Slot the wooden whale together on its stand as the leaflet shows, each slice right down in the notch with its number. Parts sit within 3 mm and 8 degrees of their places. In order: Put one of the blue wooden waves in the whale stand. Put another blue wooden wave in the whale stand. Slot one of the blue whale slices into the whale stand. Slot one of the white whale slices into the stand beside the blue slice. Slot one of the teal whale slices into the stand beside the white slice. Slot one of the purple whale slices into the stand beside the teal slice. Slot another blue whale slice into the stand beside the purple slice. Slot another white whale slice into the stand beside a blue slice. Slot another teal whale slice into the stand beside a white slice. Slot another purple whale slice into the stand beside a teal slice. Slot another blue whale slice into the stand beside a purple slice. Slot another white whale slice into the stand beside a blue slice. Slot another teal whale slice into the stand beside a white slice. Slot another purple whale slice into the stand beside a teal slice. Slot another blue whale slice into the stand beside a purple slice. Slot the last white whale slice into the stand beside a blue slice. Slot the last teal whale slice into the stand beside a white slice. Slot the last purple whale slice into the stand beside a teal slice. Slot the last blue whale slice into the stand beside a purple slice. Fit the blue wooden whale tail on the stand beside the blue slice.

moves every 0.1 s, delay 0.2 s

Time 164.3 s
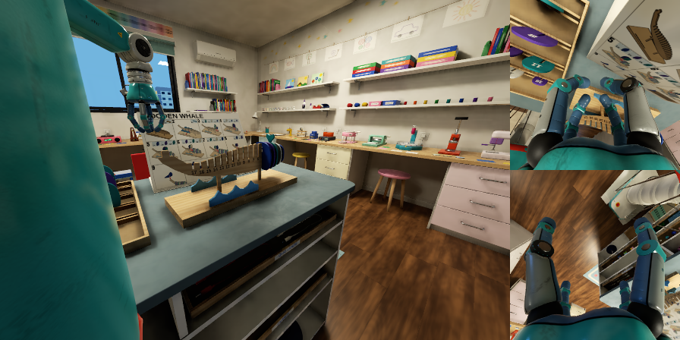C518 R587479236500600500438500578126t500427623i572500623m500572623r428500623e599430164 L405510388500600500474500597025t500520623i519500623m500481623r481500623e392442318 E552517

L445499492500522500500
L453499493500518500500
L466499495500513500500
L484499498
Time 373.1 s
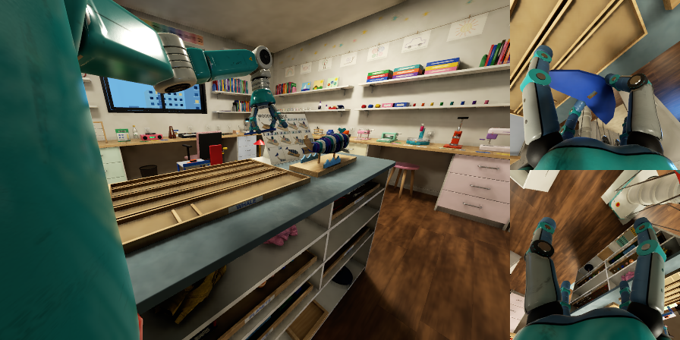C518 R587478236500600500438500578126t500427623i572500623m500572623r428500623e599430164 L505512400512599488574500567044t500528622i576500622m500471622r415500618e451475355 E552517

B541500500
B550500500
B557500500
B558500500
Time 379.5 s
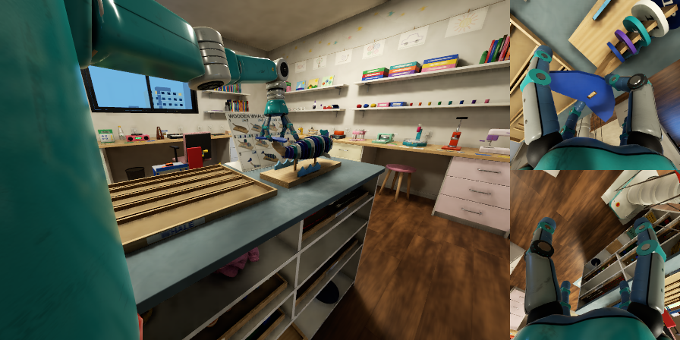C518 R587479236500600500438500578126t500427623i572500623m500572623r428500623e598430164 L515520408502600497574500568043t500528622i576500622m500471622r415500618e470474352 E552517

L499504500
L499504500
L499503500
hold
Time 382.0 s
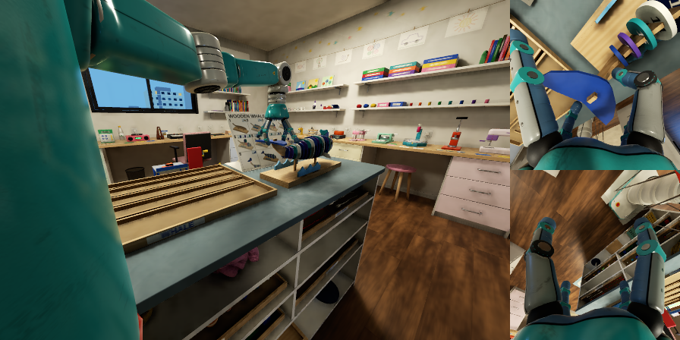C518 R587479236500600500438500578126t500427623i572500623m500572623r428500623e598430164 L515521408501600499574500568069t500541623i596500609m500459623r409500613e469475352 E552517

L501460487t500509500m500490500r495500495
L502458475r499500498
L503465461
L503473452
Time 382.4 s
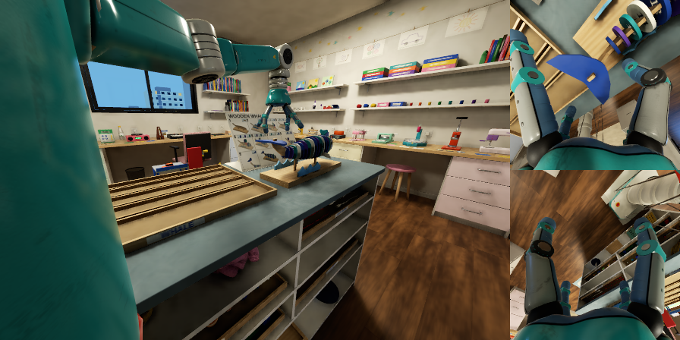C518 R587479236500600500438500578126t500427623i572500623m500572623r428500623e598430164 L516507402501600500574500568099t500556623i596500609m500444623r404500609e465469353 E552517

L504477450r499500500e475488501
L504481453e481481499
L503485461e487483498
L502489473e494492499
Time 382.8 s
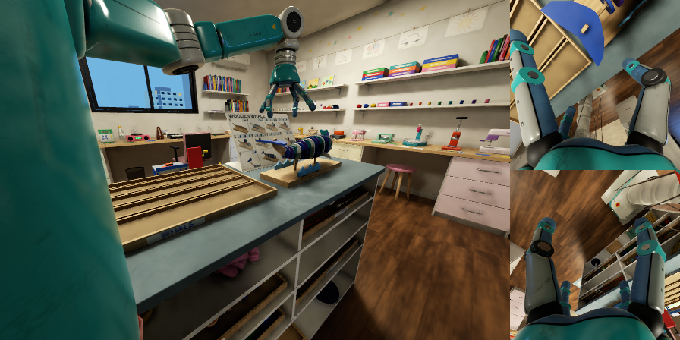C518 R587479236500600500438500578126t500427623i572500623m500572623r428500623e598430164 L518497382501600500574499568099t500556623i596500609m500444623r403500608e454463354 E552517

L501494487
hold
L499499499500500500500
hold
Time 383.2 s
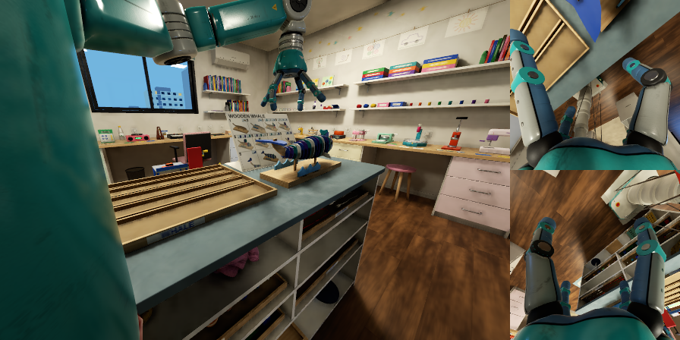C518 R587479236500600500438500578126t500427623i572500623m500572623r428500623e598430164 L519495375501600500574500568099t500556623i596500609m500444623r404500608e453461353 E552517

hold
hold
hold
hold
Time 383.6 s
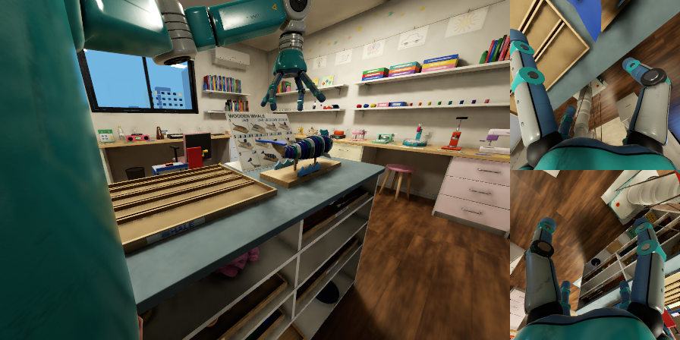C518 R587479236500600500438500578126t500427623i572500623m500572623r428500623e598430164 L519495375501600500574500568099t500557623i596500609m500444623r404500608e453461353 E552517

hold
hold
hold
hold
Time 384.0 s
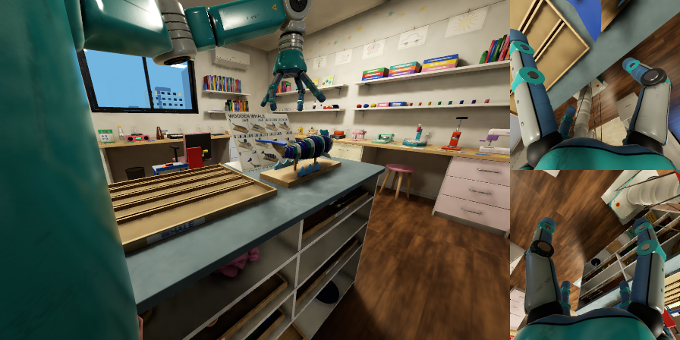C518 R587479236500600500438500578126t500427623i572500623m500572623r428500623e598430164 L519495375501600500574500568099t500557623i596500609m500444623r404500608e453461353 E552517

hold
hold
hold
hold
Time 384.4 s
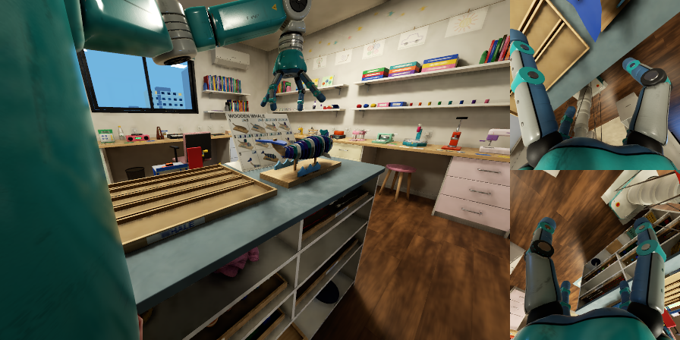C518 R587479236500600500438500578126t500427623i572500623m500572623r428500623e598430164 L519495375501600500574500568099t500557623i596500609m500444623r404500608e453461353 E552517

done
